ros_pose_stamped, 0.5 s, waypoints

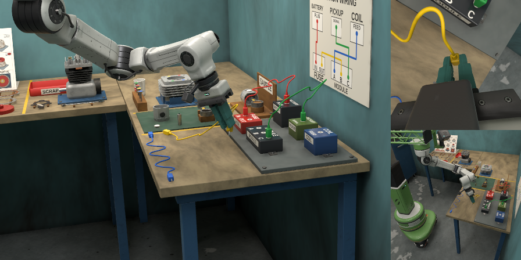R 802 -128 111, 36 -10 -93, 49 -82 28, 14. Base. Camera 144 -1731 631, 32 90 -30, 94 -34 -5
pose: {position: {x: 0.8018, y: -0.1282, z: 0.1112}, orientation: {x: 0.941, y: 0.279, z: 0.163, w: 0.101}}
gripper: {position: 0.0136}
base: {forward: 0.0000, left: 0.0000, turn_left: 0.000}

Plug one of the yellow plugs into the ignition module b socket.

pose: {position: {x: 0.8591, y: -0.1030, z: 0.1180}, orientation: {x: 0.937, y: 0.099, z: 0.334, w: 0.029}}
gripper: {position: 0.0000}
base: {forward: 0.0001, left: 0.0000, turn_left: 0.000}
